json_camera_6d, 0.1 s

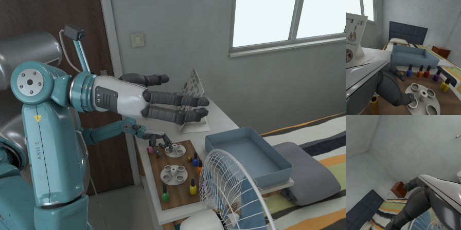R 12 -41 398, 85 -14 51, 51 46 -73, 96, tips 15 -12 123, 21 106 124, 4 106 125. L -36 176 1128, 44 86 -25, -84 30 -44, 25, tips 15 -19 124, 15 -74 125, 6 -44 74. Base. Camera 805, -5 -86 -50
{"right": {"position": [0.012, -0.041, 0.398], "rotation": [0.134, -0.878, -0.460, 0.508, 0.459, -0.729], "gripper": 0.096, "thumb": [0.015, -0.012, 0.123], "index": [0.021, 0.106, 0.124], "middle": [0.004, 0.106, 0.125]}, "left": {"position": [-0.036, 0.176, 1.128], "rotation": [0.306, -0.410, -0.859, -0.844, 0.301, -0.445], "gripper": 0.025, "thumb": [0.015, -0.019, 0.124], "index": [0.015, -0.074, 0.125], "middle": [0.006, -0.044, 0.074]}, "base": [0.000, 0.000, 0.000]}

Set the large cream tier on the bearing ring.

{"right": {"position": [0.012, -0.041, 0.398], "rotation": [0.134, -0.878, -0.460, 0.508, 0.459, -0.728], "gripper": 0.096, "thumb": [0.015, -0.012, 0.123], "index": [0.021, 0.106, 0.124], "middle": [0.004, 0.106, 0.125]}, "left": {"position": [-0.033, 0.187, 1.121], "rotation": [0.293, -0.414, -0.862, -0.850, 0.300, -0.433], "gripper": 0.025, "thumb": [0.016, -0.019, 0.124], "index": [0.015, -0.074, 0.125], "middle": [0.006, -0.044, 0.074]}, "base": [0.000, 0.000, 0.000]}
